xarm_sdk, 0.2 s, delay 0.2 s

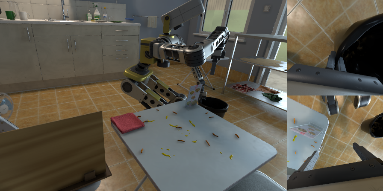R 377 -144 743, 0 0 -100, 0 100 0, 110. L 328 372 272, 12 0 -99, 99 -1 12, 6. Base. Camera 367 -1217 1012, -33 85 -41, 92 38 4
right.set_servo_cartesian([376.6, -143.7, 743.0, -180.0, 0.0, -180.0])
right.set_gripper_position(850)
left.set_servo_cartesian([327.9, 372.5, 272.3, 173.0, 0.0, 89.4])
left.set_gripper_position(46)
base.move(0.0, 0.0, 0.0)

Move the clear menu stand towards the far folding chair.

right.set_servo_cartesian([376.5, -143.7, 743.1, -180.0, 0.0, -180.0])
left.set_servo_cartesian([328.5, 372.8, 273.4, 172.3, 0.0, 89.3])
left.set_gripper_position(3)
base.move(0.0, 0.0, -2.9)
